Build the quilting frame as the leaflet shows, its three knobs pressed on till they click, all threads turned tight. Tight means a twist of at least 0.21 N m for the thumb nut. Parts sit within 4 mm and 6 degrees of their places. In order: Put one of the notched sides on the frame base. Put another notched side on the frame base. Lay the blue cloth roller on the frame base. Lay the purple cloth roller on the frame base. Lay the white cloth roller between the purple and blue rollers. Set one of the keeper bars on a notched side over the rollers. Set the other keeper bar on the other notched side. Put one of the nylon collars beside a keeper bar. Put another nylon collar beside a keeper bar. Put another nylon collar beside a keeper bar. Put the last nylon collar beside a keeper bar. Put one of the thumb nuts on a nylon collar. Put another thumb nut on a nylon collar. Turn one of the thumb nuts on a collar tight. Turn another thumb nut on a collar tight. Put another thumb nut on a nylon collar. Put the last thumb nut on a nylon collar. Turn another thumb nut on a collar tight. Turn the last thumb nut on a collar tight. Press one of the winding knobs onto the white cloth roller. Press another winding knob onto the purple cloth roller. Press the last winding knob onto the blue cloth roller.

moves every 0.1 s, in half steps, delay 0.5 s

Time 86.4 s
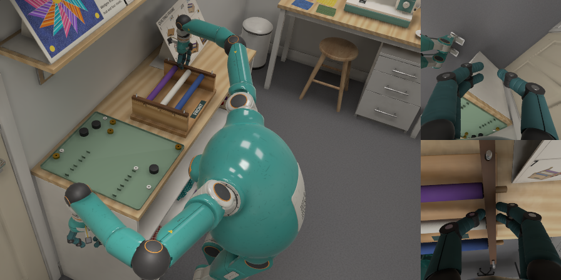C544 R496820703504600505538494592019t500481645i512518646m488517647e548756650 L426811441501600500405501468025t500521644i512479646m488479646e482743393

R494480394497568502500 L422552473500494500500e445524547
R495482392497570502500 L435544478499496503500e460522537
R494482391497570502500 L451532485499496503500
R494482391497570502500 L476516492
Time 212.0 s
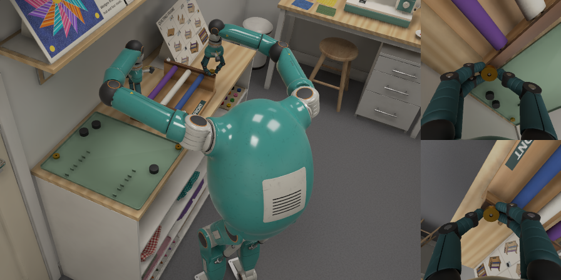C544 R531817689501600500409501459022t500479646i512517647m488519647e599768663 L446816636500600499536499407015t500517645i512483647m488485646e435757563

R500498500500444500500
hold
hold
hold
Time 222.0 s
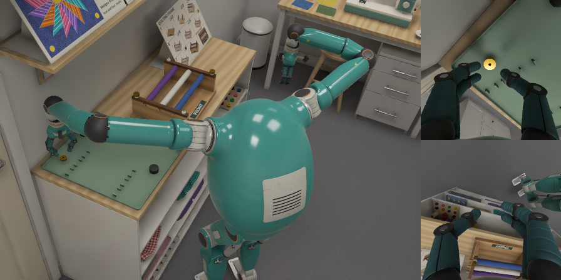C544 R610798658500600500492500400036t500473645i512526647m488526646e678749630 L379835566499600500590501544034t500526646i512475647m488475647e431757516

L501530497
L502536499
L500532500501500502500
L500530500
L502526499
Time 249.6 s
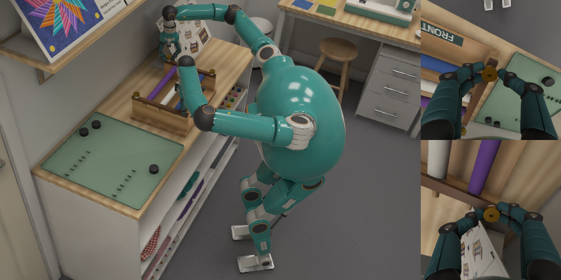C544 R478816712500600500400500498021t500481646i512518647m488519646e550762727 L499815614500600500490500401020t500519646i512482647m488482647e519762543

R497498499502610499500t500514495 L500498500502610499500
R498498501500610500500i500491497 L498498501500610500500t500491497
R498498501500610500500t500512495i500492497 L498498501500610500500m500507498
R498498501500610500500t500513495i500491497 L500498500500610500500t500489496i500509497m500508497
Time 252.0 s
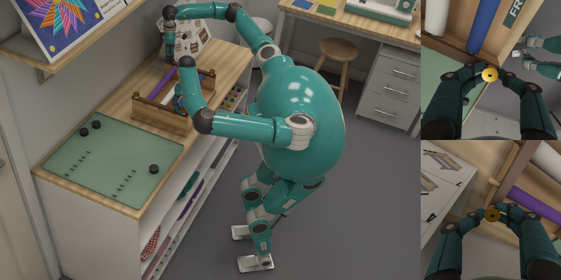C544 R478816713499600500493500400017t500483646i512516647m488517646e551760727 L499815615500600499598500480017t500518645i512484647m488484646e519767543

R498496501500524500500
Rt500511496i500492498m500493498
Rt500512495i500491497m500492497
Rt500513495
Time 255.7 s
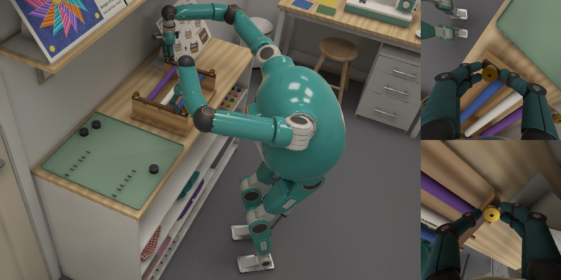C544 R477816712501600500449500586031t500475645i512524647m488524647e549762727 L498815614500600500408500461031t500525645i512477646m488477647e519764543

R499498503500418500500 L502500499500418500500
R500498500500462500500 L502500499502460499500
R499500498500490500500
L500500500500500500500
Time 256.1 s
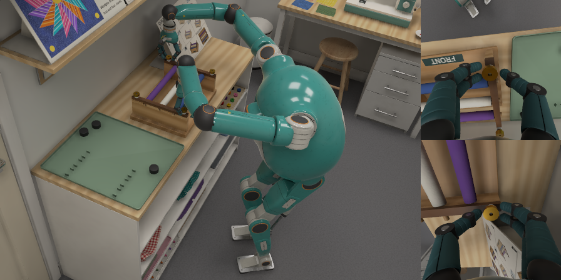C544 R478816712500600501403500525031t500475645i512524647m488524647e550762727 L498815614500600499463500407031t500525645i512477646m488477647e519762543

R500500500
R500500500500502500500t500505500i500495500m500495500 L498500501500502500500t500495500i500504500m500505500
R500500500500504500500 L498500501500504500500
R500500500500512500500i500495500m500495500 L500500500500512500500t500495500i500504500m500505500
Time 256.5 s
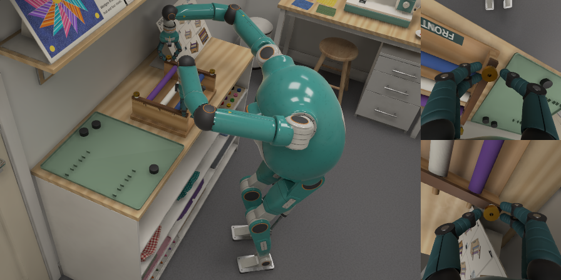C544 R478816712500600501401500488031t500475645i512524647m488524647e550762727 L499815614500600500500500400031t500525645i512477646m488477647e519761542

R502500499500520500500t500499500i500495500m500495500 L500500500500520500500t500495500i500504500m500505500
R502500499500544500500t500499500i500495500m500495500 L498500501500544500500t500499500i500504500m500505500
R500502500500580500500i500495500m500499500 L498500501500580500500i500499500m500501500
R500502500500602500500t500501500i500499500 L500500500500602500500t500495498i500503499m500503499
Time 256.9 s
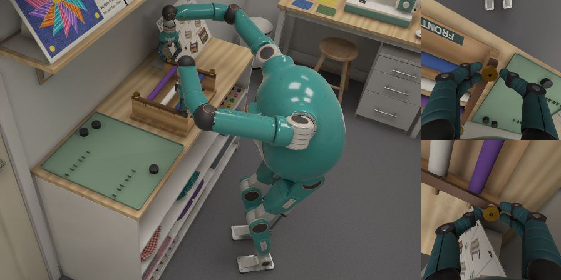C544 R478816712500600501401500489025t500478645i512521647m488521647e550762727 L499815614500600500498500400025t500521645i512479646m488480647e519761543

R500500500499608498500t500505498i500497498m500495498 L500500500500608500500t500489496i500507497m500505497
R500500500499610498500t500510497i500494497m500492497 L500500500500610500500t500487495i500510497m500509496
R500500500502612499500t500513495i500491496m500489496e496492498 L500500500500612500500m500510496
R502498499502610499500t500512496 L501500502500610500500i500510497
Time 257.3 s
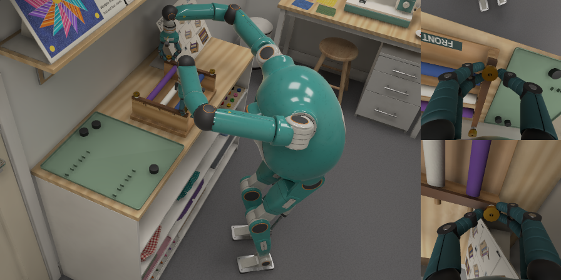C544 R478816712500600500403500524022t500478646i512516647m488518647e550762727 L498815614500600500463500407021t500520646i512481647m488484647e519762543

R502498499500610500500i500491497 L502498499500610500500t500489496
R500498500500610500500 L502498499501610502500
R500498500499610498500 L500500500501610502500t500490496i500508497m500509497
R499498498499610498500 L500500500500610500500t500488496
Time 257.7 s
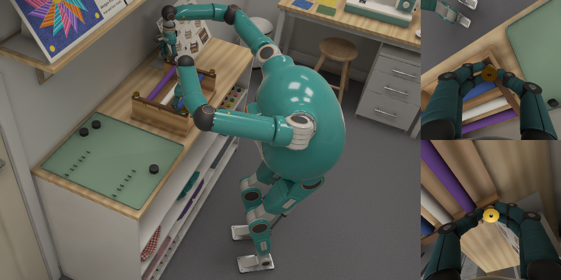C544 R477816712501600500452500588018t500481645i512515646m488517646e549762727 L498815615500600499407500464017t500517645i512482646m488484646e519763543

R499498498500610500500t500509497i500493498m500492497 L500498500500610500500i500509498
R499498498500612500500t500510496i500492497m500491497 L502498499502612499500
R499498498500610500500t500511496i500491497m500490497 L501500497502610499500t500489496i500509497m500510497
R499498498499610498500t500509497i500492497m500491497 L499500498500610500500t500491496i500508497m500508497
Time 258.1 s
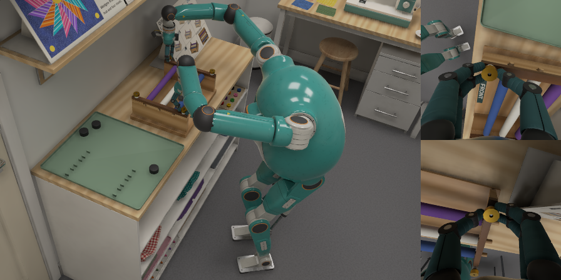C544 R477816712501600499531500595017t500481645i512515646m488517646e549761727 L498815615500600500410500544017t500517645i512482646m488484646e519764544

R499498498499610498500t500510497i500491497m500490497 L499500498500610500500t500492497i500507498m500507498
R499498498502610499500e500492500 L499500498501610502500t500491496m500508497
R497498499502610499500t500511496 L499500498501610502500t500489496i500508497m500509497
R497498499500610500500 L499500498500610500500i500509497m500510497
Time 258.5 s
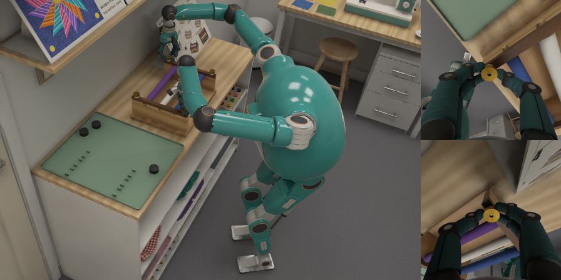C544 R477816712500600499591500541017t500481645i512515646m488517646e550761727 L499815615501600500471500596017t500517645i512482646m488484646e519765544

R497498499500610500500 L497498499500610500500t500488495m500509497
R497498499500610500500 L497500499502610499500
R497498499500612500500 L497500499502612499500
R497498499500612500500 L498500501503612501500
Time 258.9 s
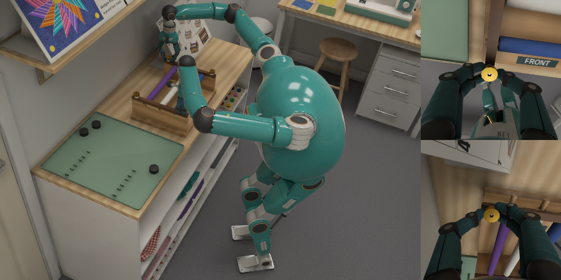C544 R477816712500600500592500461017t500481645i512515646m488517647e550760727 L499815615500600500551500586017t500517645i512482646m488484646e519766543

R498498501500610500500 L498500501501610502500
R498498501500610500500e500494500 L498498501500610500500
R498500501500610500500 L498498501500610500500
R498498501500612500500 L498500501502612499500
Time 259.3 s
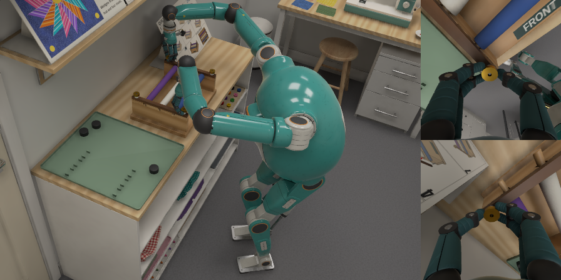C544 R478816712500600500533500406017t500482645i512515646m488517647e550760727 L499815615501600499598499521017t500517645i512482646m488484646e518766543

R498498501500610500500 L498500501502610499500
R498498501500586500500 L498500501500586500500
R498498501500542500500 L501500502500542500500
R499498503500512500500 Lt500490496i500507497m500507497
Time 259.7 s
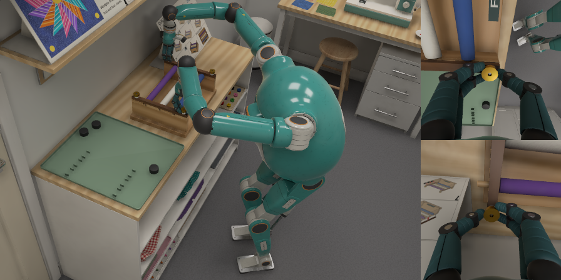C544 R478816712500600500454500411017t500481645i512515646m488517647e550760727 L499815614500600499582499442017t500517645i512482646m488484646e519767543

L501498502500502500500t500491497i500506498m500506498
Lt500490497i500507498m500507498
Lt500489496i500508498m500509497
R499498503501496502500t500505498i500495498m500495498 L501500502500496500500t500494498i500504499m500504499
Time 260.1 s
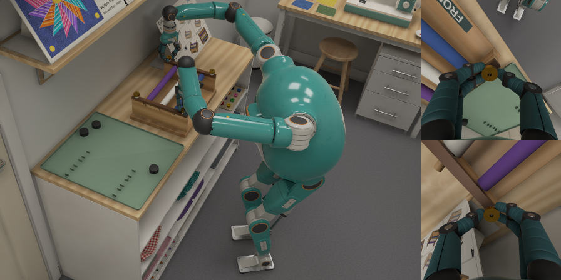C544 R478816712500600500412500452017t500481645i512515646m488517647e550760727 L499815614500600499536499407017t500517645i512482646m488484646e519767543

R499498503501494502500t500499500i500499500m500499500 L501500502500494500500t500500499i500500499m500500499
R499498503500470500500t500499500i500502500m500502500 L501500502500470500500t500501500i500498500m500498500
R498498504500430500500t500498500i500503500m500503500 L503500501500432500500t500503500i500497500m500497500
R499500503501404502500t500497500i500504500m500504500 L503500501500406500500t500503500i500496500m500496500
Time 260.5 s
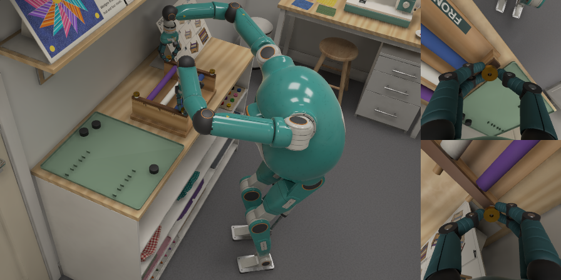C544 R478816712500600500411500453017t500481645i512515646m488517647e550760727 L499815614500600499535499406017t500518645i512482646m488484646e519767543

R498500501501396502500t500496500m500504500e500496500 L501500502500396500500t500503500i500496500
R498500501500396500500i500502500 L501500502500394500500i500498500m500497500e500504500
R498500501500396500500t500499500i500501499 L500500500500396500500m500499500
R500504500500394500500t500501500 L500502500499396498500t500501500m500498500
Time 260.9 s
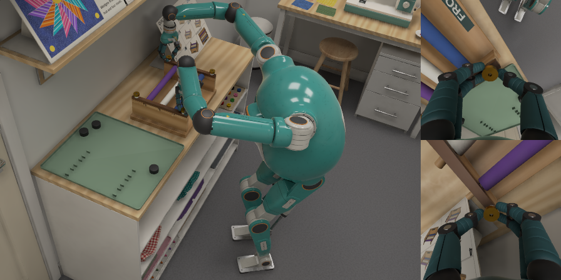C544 R478816712500600500426500432022t500480645i512518647m488518647e550760727 L499815614500600500558499418022t500520645i512480646m488482646e519767543

R497496499499394503500t500501500i500502500m500502500 L499494503498394501500t500501500m500498500
R497500499501396502500t500500501 L501500502500394500500t500501500i500499500
R499500498500396500500t500499500e497496499 L501502502500396500500t500501500
R499500498500396500500t500499500i500501500 L498500501500396500500
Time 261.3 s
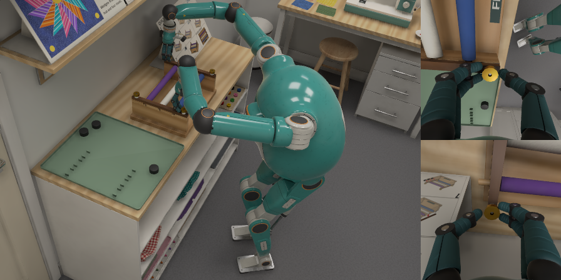C544 R477816713500600500505500400028t500476645i512521646m488522647e550760727 L499815615501600500600499492028t500523646i512477646m488479646e519767543

R498498501501396502500i500501500 L498500501500396500500
R500500500500396500500 L498498501500396500500
R501502497500396500500 L498500501500396500500
R499500498498396501500 L498500501498396501500
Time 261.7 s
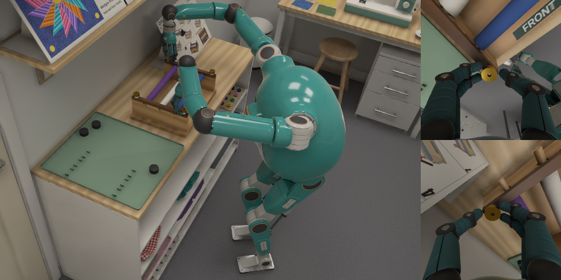C544 R477816712500600500567500426030t500476646i512522647m488524647e550760727 L499815615500600500582500557030t500524646i512477646m488477646e519767543

R500500500498394501500 L499500498497394499500
R502500499501396502500 L499500498500396500500
R502500499501396502500 L499500498500396500500
R502498499500396500500 L499500498500396500500
